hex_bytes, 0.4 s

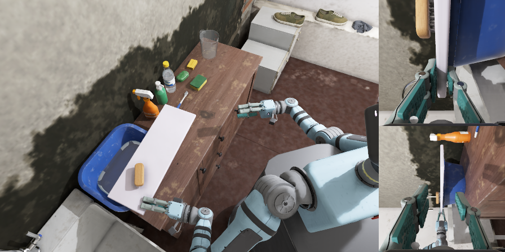R 186 904 599, -99 1 -11, 1 100 0, 45. L -231 903 186, -97 0 25, 0 100 0, 15. Camera 1063, -6 86 51, 100 7 0

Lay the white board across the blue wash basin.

8008007FF800801800A034C87F89F68057317F5FE9
